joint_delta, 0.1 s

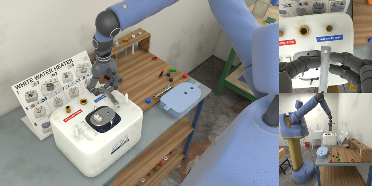R joints 119 17 -111 109 -70 22 -84, 684 27 283, 0 0 -100, -9 -100 0, 16, tips 0 -21 158, 15 17 159, -15 18 160. Torso joints 704. Base. Camera -12 527 1113, 50 -52 -70, -67 -74 7

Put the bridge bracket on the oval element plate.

R489462513505509491482485t500512494i500492497m500488494 B500500500
